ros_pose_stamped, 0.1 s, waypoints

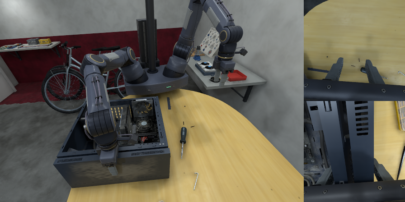R 649 -324 116, -5 0 -100, 99 -16 -5, 74. L 442 237 271, 0 0 -100, 98 -17 0, 50. Base. Camera 1000 -241 633, -80 17 -58, 24 97 -5
right_pose: {position: {x: 0.6494, y: -0.3239, z: 0.1162}, orientation: {x: -0.763, y: -0.646, z: 0.017, w: 0.017}}
right_gripper: {position: 0.0739}
left_pose: {position: {x: 0.4417, y: 0.2374, z: 0.2709}, orientation: {x: 0.766, y: 0.643, z: 0.002, w: 0.001}}
left_gripper: {position: 0.0498}
base: {forward: 0.0000, left: 0.0000, turn_left: 0.000}

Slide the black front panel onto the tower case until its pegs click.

right_pose: {position: {x: 0.6494, y: -0.3241, z: 0.1154}, orientation: {x: -0.762, y: -0.646, z: 0.021, w: 0.018}}
right_gripper: {position: 0.0754}
left_pose: {position: {x: 0.4422, y: 0.2374, z: 0.2707}, orientation: {x: 0.766, y: 0.643, z: 0.001, w: 0.002}}
base: {forward: -0.0001, left: 0.0000, turn_left: 0.001}
